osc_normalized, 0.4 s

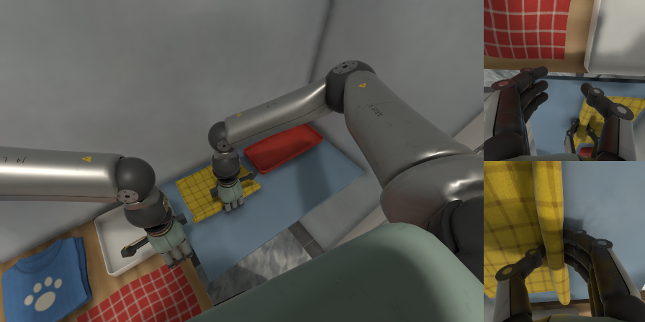R 459 -126 17, 0 0 -100, -99 -15 0, 20, tips 0 -34 145, 23 4 146, 0 4 146, -23 4 146. L 365 64 89, 0 0 -100, 99 16 0, 50, tips 0 35 145, 23 -33 147, 0 -33 146, -23 -33 147. Base. Head -23 52. Camera 123 -29 705, 56 -24 -79, -39 -92 0

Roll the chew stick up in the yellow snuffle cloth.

[0.003, 0.002, 0.063, 0.000, 0.000, 0.000, 0.92, 0.000, 0.000, 0.000, 0.000, 0.000, 0.000, 0.000, -0.007, -0.003, 0.000, 0.000, 0.000, 0.000, 0.000, 0.000, 0.000, 0.000, 0.000, 0.21, 0.000, 0.000, 0.000, 0.000, 0.000, 0.000, 0.000, 0.000, 0.000, 0.000, 0.000, 0.000, 0.000, 0.000, 0.000, 0.000, 0.000]
